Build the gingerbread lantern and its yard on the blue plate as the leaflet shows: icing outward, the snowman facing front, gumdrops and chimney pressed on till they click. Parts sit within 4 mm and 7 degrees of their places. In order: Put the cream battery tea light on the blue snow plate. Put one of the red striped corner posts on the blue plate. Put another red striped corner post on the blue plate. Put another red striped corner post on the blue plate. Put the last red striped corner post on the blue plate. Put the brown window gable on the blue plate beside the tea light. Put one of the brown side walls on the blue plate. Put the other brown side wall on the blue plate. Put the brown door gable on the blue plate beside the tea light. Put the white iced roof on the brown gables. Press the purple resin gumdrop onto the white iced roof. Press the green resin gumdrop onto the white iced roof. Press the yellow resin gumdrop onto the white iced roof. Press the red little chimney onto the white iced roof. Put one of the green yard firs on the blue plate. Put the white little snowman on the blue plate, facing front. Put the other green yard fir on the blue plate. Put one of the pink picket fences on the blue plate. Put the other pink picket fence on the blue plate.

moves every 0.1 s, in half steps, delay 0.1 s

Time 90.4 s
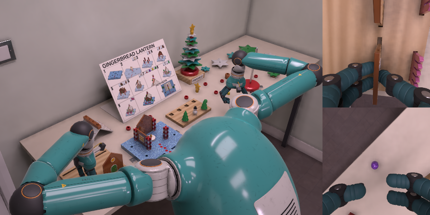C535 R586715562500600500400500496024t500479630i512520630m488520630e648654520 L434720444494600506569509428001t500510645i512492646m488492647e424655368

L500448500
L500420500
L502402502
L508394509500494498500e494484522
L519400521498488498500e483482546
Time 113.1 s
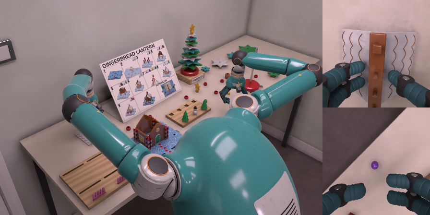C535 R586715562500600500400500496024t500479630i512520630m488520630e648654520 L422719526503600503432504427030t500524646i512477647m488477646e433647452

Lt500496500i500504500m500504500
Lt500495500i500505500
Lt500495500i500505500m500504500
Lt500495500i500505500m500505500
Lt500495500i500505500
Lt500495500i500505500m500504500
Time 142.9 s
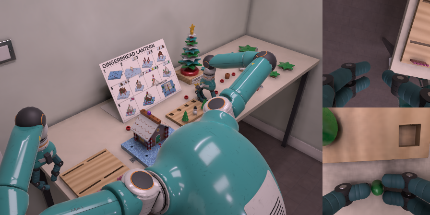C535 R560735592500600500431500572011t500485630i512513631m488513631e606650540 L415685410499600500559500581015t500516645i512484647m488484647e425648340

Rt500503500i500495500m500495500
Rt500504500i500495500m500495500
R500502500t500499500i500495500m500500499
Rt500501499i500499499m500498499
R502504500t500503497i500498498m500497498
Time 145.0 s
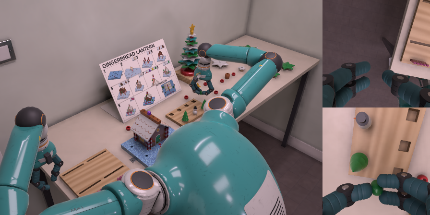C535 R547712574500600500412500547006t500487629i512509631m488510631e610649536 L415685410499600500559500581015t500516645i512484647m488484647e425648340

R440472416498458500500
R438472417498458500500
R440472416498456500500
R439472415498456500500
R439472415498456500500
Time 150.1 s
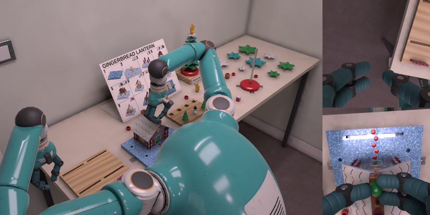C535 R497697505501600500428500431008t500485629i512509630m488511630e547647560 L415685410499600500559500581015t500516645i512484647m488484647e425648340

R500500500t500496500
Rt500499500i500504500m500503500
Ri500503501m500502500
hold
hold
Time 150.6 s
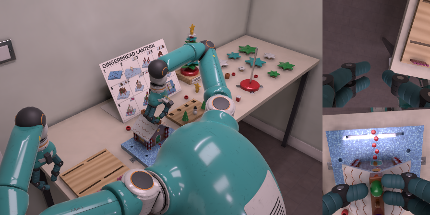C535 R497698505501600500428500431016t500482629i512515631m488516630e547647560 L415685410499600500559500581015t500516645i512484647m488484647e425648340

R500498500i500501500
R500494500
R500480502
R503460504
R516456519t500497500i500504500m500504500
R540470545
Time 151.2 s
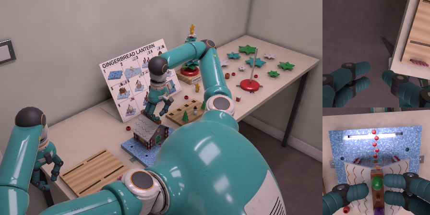C535 R497692506501600500428500431017t500482629i512516631m488516630e550645559 L415685410499600500559500581015t500516645i512484647m488484647e425648340

R559490567t500497500
R569510576502500500500
R569522578
R567524578
R567524578
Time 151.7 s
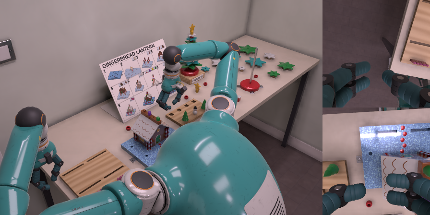C535 R514692524500600500428500431024t500479629i512520631m488520630e583649555 L415685410499600500559500581015t500516645i512484647m488484647e425648340

R567524578
R567524578e596506441
R567524578e582508442
R567524578e568508445
R569522578502500500500e557504447
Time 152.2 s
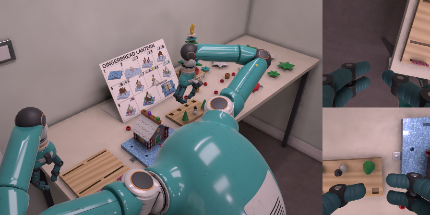C535 R532699545500600499428500431024t500479629i512520631m488520630e607650539 L415685410499600500559500581015t500516645i512484647m488484647e425648340

R569522578e546502454
R567524578e535502462
R568524580e528502468
R567524578502500500500e519502476
R567524578e513502483
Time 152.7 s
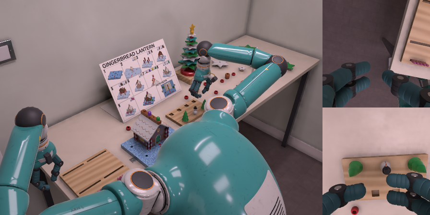C535 R551705566500600499428499431024t500479629i512520631m488520630e616651529 L415685410499600500559500581015t500516645i512484647m488484647e425648340

R567524578e506500491
R567522578e504502497
R567522578e499502504
R567524578e494502509
R567526578502500500500e489504517
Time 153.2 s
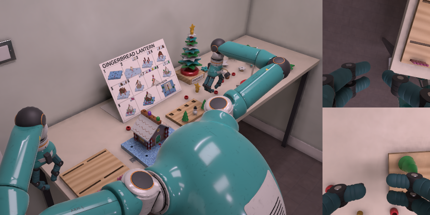C535 R569712586500600499428499431024t500479629i512520631m488520630e616651530 L415685410499600500559500581015t500516645i512484647m488484647e425648340

R567524578e486508521
R567524578
R565528576
R560532571
R546538556
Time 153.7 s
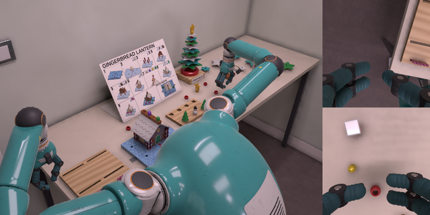C535 R588719607500600499428499431024t500479629i512520631m488520630e610653538 L415685410499600500559500581015t500516645i512484647m488484647e425648340

R525546530
R506538511
R500520502
hold
R500500500
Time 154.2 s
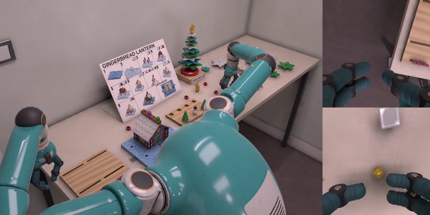C535 R593727613500600500428500431024t500479629i512520631m488520630e607654541 L415685410499600500559500581015t500516645i512484647m488484647e425648340

hold
R500506498
R502520491
R504532491
R503534495
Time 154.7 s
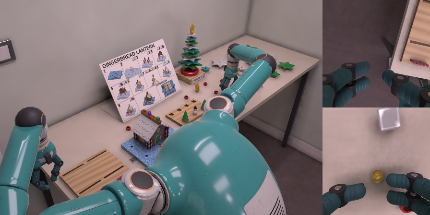C535 R593731612500600500428500431024t500479629i512520631m488520630e607654541 L415685410499600500559500581015t500516645i512484647m488484647e425648340

R502526498
hold
R500502500
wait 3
R500502500
hold
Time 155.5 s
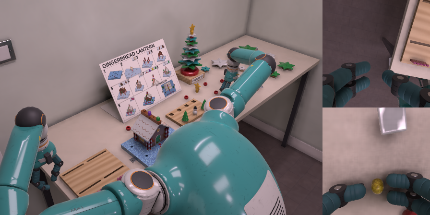C535 R593734611500600500428500431024t500479629i512520631m488520630e607654541 L415685410499600500559500581015t500516645i512484647m488484647e425648340

R500502500
R500502500t500507500i500495500m500495500
hold
Ri500495500m500495500
Rt500503500i500495500m500495500
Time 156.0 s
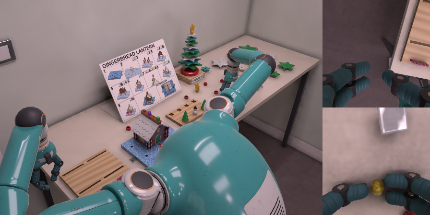C535 R593735611500600500428500431014t500485630i512516631m488516630e607654541 L415685410499600500559500581015t500516645i512484647m488484647e425648340

Rt500502500i500495500m500495500
Rt500502500i500495500m500495500
Rt500503500i500495500m500495500
Rt500499500i500495500m500499500
Rt500500499i500499500
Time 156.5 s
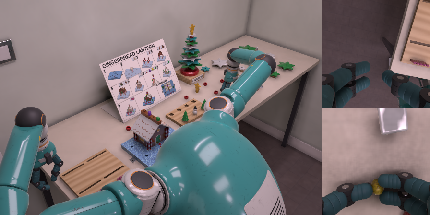C535 R593735611500600500428500431006t500487630i512510631m488510631e607654541 L415685410499600500559500581015t500516645i512484647m488484647e425648340

R500502500t500502498i500499498m500498498
Rt500503498
R500502500i500499499m500498499
R500502500
R500504500
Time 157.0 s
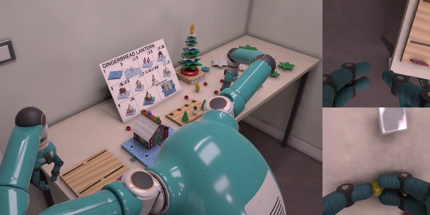C535 R593735611500600500428500431006t500487629i512509630m488510630e607654541 L415685410499600500559500581015t500516645i512484647m488484647e425648340

hold
R500502500i500498499
Rt500503499m500497499
hold
hold
R498476498
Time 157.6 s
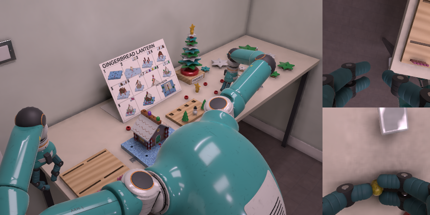C535 R593735611500600500428500431006t500487629i512509630m488510630e607654541 L415685410499600500559500581015t500516645i512484647m488484647e425648340

R493448493
R482426481
R466422464
R448436447
R435454434
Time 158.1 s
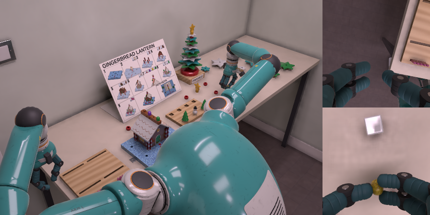C535 R588720606500600501428500431005t500487629i512509631m488510631e612651535 L415685410499600500559500581015t500516645i512484647m488484647e425648340

R430470429e523496471
R428476427
R425478426
R427478423
R427478425
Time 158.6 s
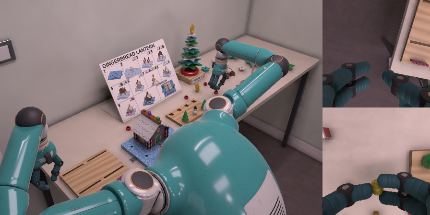C535 R569712586501600501428501431005t500487629i512509631m488510631e616649529 L415685410499600500559500581015t500516645i512484647m488484647e425648340

R427478425e498502502
R425480424e494506511
R425478426
R427478425
R428480427
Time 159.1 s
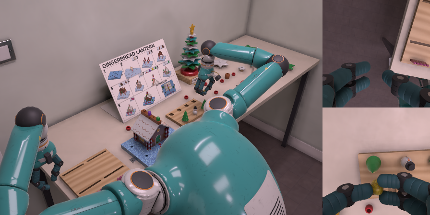C535 R549706567500600501428501431005t500487629i512509631m488510631e614649532 L415685410499600500559500581015t500516645i512484647m488484647e425648340

R427478425
R427478425
R427478425e448508554
R427478425
R428478427
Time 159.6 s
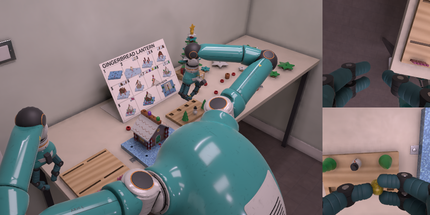C535 R529700547500600501428501431005t500487629i512509631m488510631e601649544 L415685410499600500559500581015t500516645i512484647m488484647e425648340

R427478425i500497498m500496497
R425478426
R425478426
R427478425
R427478425498500500500e375488526
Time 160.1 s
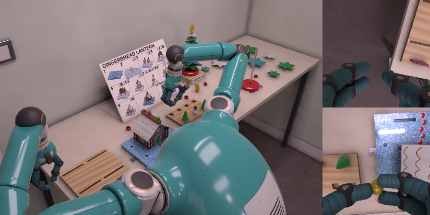C535 R512694529501600501428501431005t500487629i512509630m488510631e579649556 L415685410499600500559500581015t500516645i512484647m488484647e425648340

R427478425
R432484430498500500500
R451504451
R472524473
R492522489
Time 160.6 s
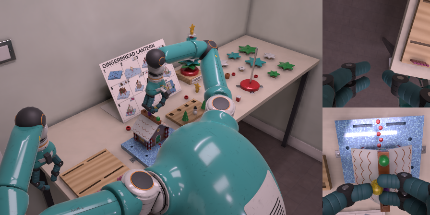C535 R493691510501600501428501431005t500487629i512509630m488510631e546647560 L415685410499600500559500581015t500516645i512484647m488484647e425648340

R499508496
hold
hold
hold
R498504502
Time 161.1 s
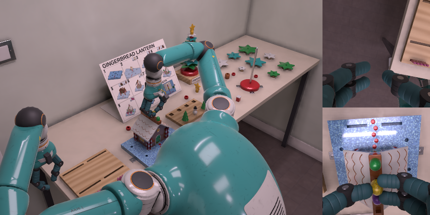C535 R493693509500600501428501431005t500487629i512509630m488510631e545648560 L415685410499600500559500581015t500516645i512484647m488484647e425648340

R496510503
R498512500
R500510500
R500510500
R500512500
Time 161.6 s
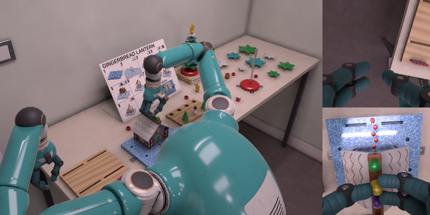C535 R492696510500600501428501431005t500487629i512509630m488510631e545649560 L415685410499600500559500581015t500516645i512484647m488484647e425648340

R500512500
R500510500
R500506500t500502500
hold
R500504500
hold
R500500500
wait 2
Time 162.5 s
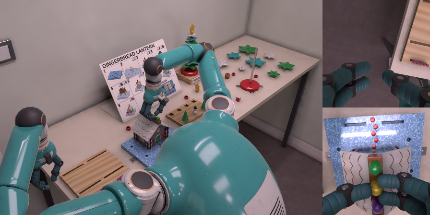C535 R492697510500600501428501431006t500487629i512509630m488510630e545650560 L415685410499600500559500581015t500516645i512484647m488484647e425648340

hold
Rm500497499
R500502500t500501500i500499500m500499500
Rt500499500i500501500m500501500
R500504500t500498500i500502500m500502500
Rt500496500i500504500m500504500
Rt500495500i500505500m500505500
hold
Rt500499500i500504500
Rm500502500
